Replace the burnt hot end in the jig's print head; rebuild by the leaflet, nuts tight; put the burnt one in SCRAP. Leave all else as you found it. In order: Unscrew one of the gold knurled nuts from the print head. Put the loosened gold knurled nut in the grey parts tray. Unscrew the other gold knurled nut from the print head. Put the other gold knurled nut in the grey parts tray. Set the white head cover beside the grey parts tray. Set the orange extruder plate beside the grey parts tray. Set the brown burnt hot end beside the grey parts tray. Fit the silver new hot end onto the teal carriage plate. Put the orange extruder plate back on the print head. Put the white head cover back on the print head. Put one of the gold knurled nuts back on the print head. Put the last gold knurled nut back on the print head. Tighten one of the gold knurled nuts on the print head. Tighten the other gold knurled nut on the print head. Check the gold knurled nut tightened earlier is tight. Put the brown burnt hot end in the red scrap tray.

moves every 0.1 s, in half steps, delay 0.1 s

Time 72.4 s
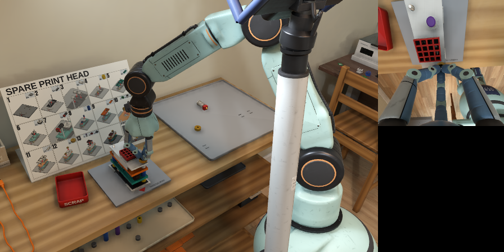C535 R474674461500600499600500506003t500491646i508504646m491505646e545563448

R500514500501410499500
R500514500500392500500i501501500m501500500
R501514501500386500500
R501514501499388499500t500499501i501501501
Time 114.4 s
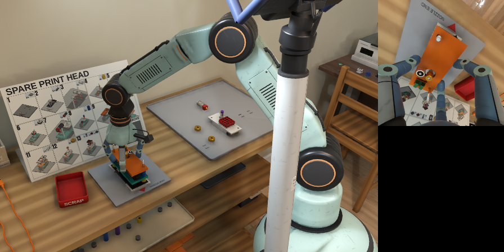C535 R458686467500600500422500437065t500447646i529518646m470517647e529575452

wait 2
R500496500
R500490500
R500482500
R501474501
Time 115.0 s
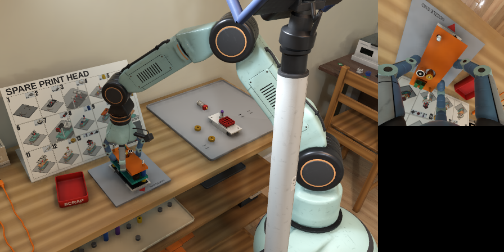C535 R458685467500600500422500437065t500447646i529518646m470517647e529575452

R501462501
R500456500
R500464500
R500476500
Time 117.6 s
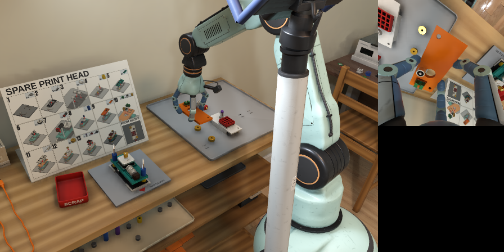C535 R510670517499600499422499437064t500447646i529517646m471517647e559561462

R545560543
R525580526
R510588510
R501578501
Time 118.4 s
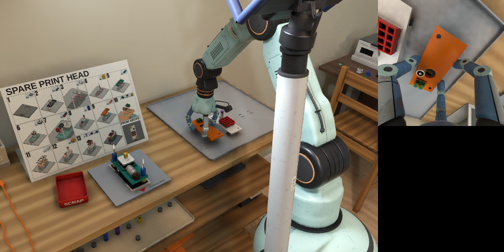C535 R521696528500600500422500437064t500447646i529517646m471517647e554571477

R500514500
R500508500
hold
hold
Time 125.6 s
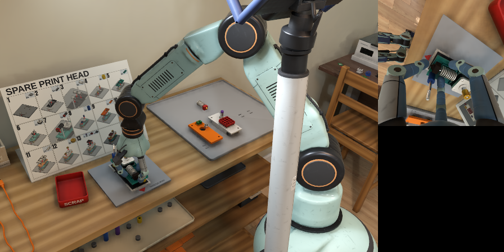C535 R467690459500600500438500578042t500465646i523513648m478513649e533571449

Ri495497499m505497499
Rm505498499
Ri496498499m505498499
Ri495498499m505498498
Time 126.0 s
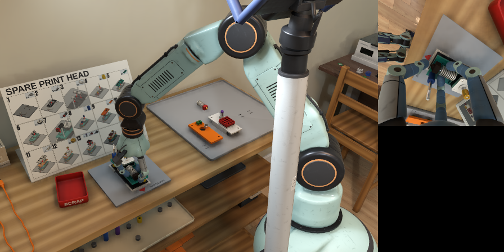C535 R467690459500600500438500578034t500465646i518510648m483509648e533571449

Rm505498498
Ri495498499m506498498
Ri494498498
Ri493499497m507499497
R500496500i492499497m508499497
R500492500
R500488500
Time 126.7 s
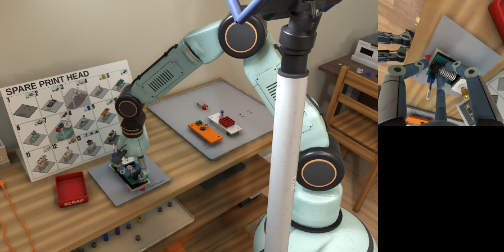C535 R467690459500600500438500578033t500465646i517509648m483509648e533570449

R500484500i495498498
R500484500i494498498m507499498
R500488500i493498498m506499498
R500494500i492499497
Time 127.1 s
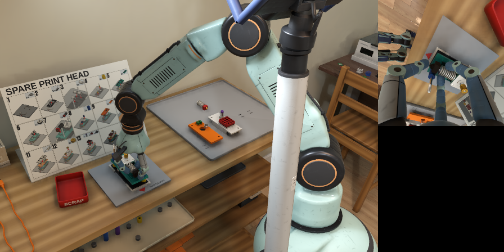C535 R467687459500600500438500578033t500465646i517509648m484509647e535569449

Ri491500497m505499498
Ri491501497
hold
hold
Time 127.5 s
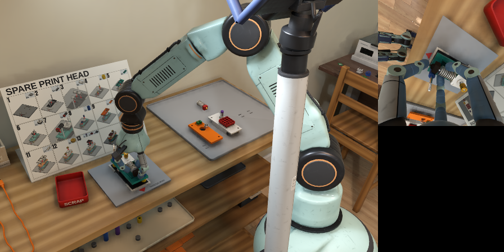C535 R467686459500600500438500578033t500465646i516510648m483509648e535569448

R500488500
R500474500
R500454500
R503436503
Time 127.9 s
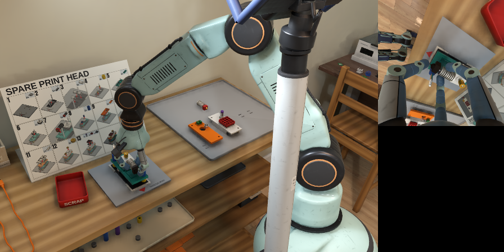C535 R467682459500600500438500578033t500465646i516510648m482509648e536568448

R511434523
R520442548
R528464574
R535488589
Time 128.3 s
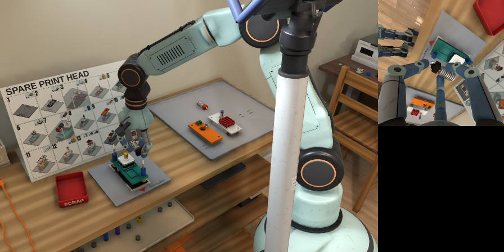C535 R470669466499600500438499578033t500465646i516510648m482509648e544564448

R539500596
R539500596
R538500595
R538500595
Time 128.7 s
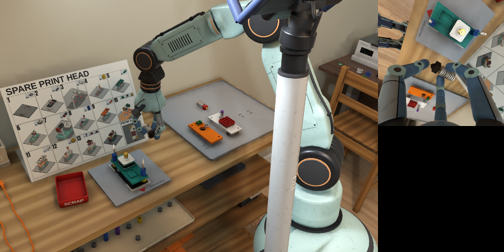C535 R477668485499600500438500578033t500465646i516511648m482509648e547563454

R539500593
R539500593
R538500595
R538500598
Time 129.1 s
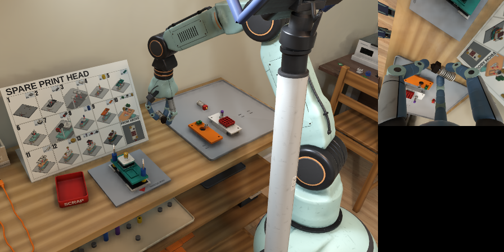C535 R486668508499600500438500578033t500465646i516511648m482509648e549565461

R538500595
R539500596
R538500595
R538502595
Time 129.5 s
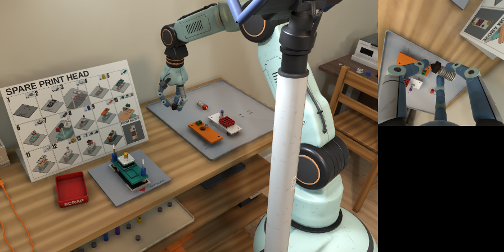C535 R495668530499600500438500578033t500465646i516511648m482509648e549569471

R536512591
R534526585501502499500
R528550565
R517572542
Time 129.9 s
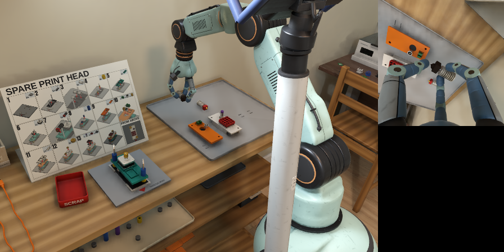C535 R502672549500600500438500579033t500465646i516511648m482509648e549577482

R506582520
R501582507
R500570500
R500556497
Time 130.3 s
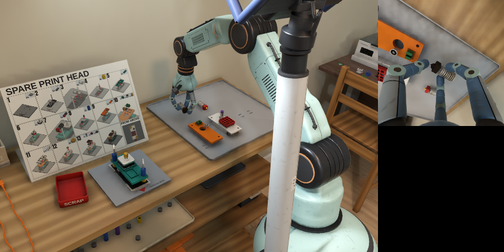C535 R503690553500600500438500579033t500465646i516511648m482509648e547586489

R500540497
R500524500
R500516500
R500512500
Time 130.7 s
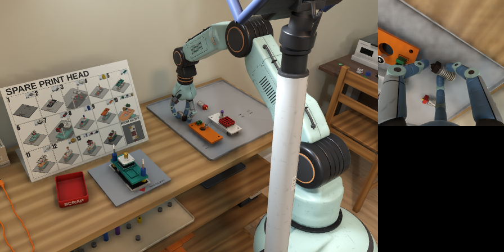C535 R503698553500600500438500579033t500465646i516511648m482509648e545589491

R500508500
hold
hold
hold
Ri499498499m503500499
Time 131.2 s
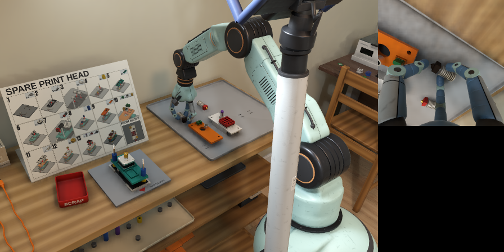C535 R503699553500600500438500579033t500465646i516511648m482509648e545590492

R500498500i499500500m501500500
R500496500t500498500i502501500m498501500
R500494500t500495500i503503500m496502500
R500494500t500493500i511507499m488507499
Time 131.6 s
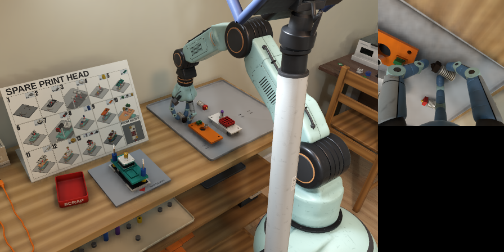C535 R503699553500600500438500579036t500464646i517511648m481509648e545590492

R500492500t500497500i513507499m488508499
R500484500t500502500m491507499
R500478500t500506500
R500484500
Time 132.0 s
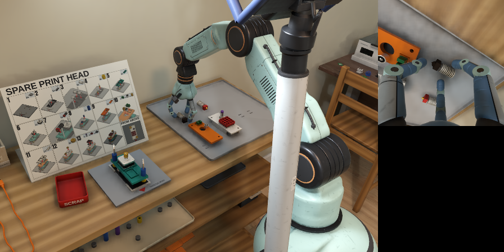C535 R503696553500600500438500579056t500461646i529517647m470517647e545589491

Ri501500500
hold
Ri500499500m501500500
hold
R500490500
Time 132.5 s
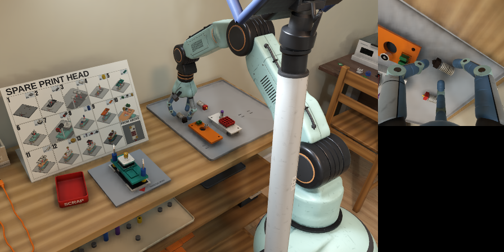C535 R503695553500600500438500579054t500465646i531518647m469518647e546588491

R500476500
R503456503
R510442510
R532456533499504501500
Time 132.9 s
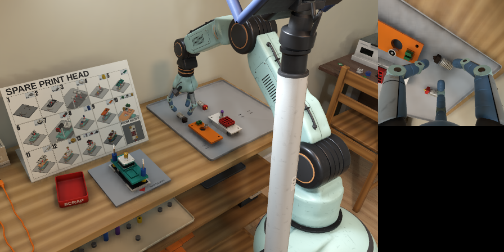C535 R504688554500600500438500579054t500465646i530517647m470518647e547586489

R558480558499508501500
R570494574500512500500
R569502572500510500500
R555514555500508500500
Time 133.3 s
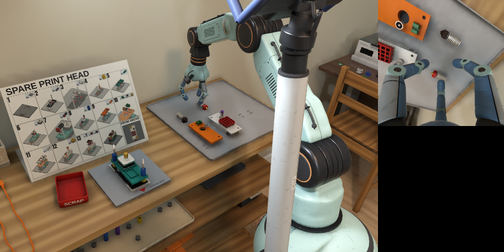C535 R516683567499600500443500582054t500465646i530517647m470518647e552587493

R541524541501506499500
R521526524
R507522507
R500514500
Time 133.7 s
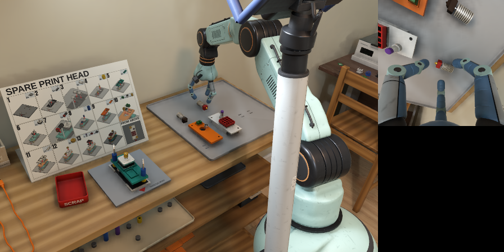C535 R523688574500600500446500584054t500465646i530517647m470518647e555593500

hold
hold
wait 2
R501502504500498500500
R503506511500496500500
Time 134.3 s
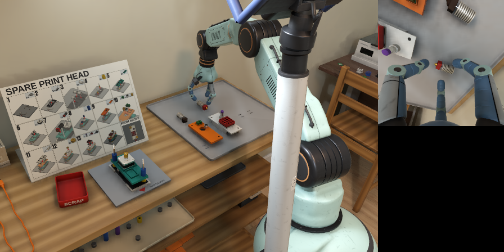C535 R523689574500600500446500584054t500465646i530517647m470518647e555593500

R504516518500492500500
R507526521500490500500
R506534514500492500500
R501534504
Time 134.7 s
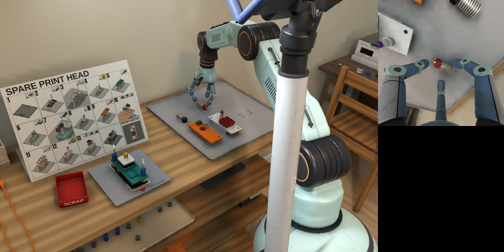C535 R524692578500600500442500581054t500465646i530517647m470518647e555597503

R499528501500500500500
R500520500
R500512500
hold
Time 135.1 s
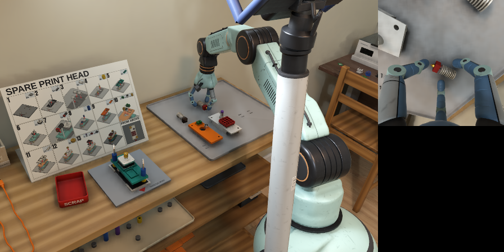C535 R524699578500600500441500580054t500465646i530517647m470518647e555601505

hold
hold
Ri497499501m503498501
hold
Ri497499501
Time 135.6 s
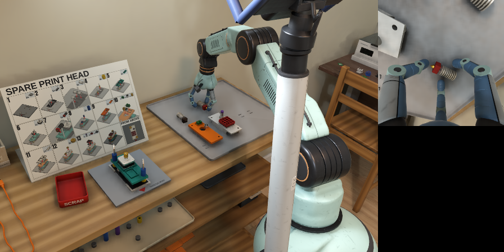C535 R524699578500600500441500580052t500465646i529517647m471517647e554601505

Ri497498501m503498501
hold
Ri497498501m503498501
Ri496498500m503498500
Ri496498500m504498500
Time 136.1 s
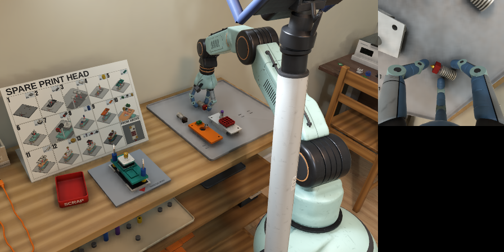C535 R524699578500600500441500580047t500465646i526515649m475515648e554601505

Ri495497499m504498499
Ri496497499m504498499
Ri495497499m504497499
Ri496498499m504498499
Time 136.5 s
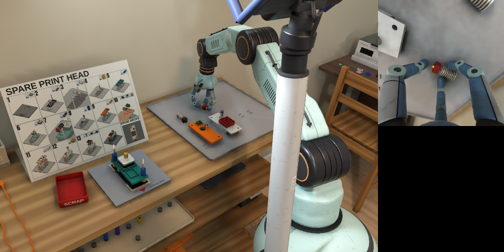C535 R524699578500600500441500580040t500465646i521512648m479512648e554601505

Ri496498500m504498500
Ri496498499m504498499
Rt500499500i496498499
Ri495497498m504498499
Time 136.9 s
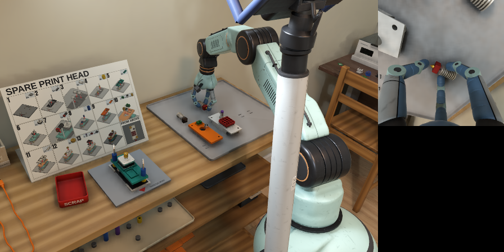C535 R524699578500600500441500580034t500465646i517510648m482510647e554601505

Rm504498500
Ri494498498
hold
R500496500i493500498m507499498
